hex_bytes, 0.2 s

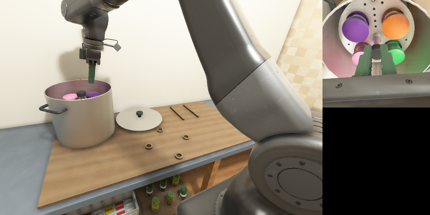R -271 196 604, -16 98 -7, 41 0 -91, 13. Base. Camera 451, 3 45 89, 100 -7 0

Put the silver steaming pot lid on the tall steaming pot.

8007FE7597F8957810E0B800800800
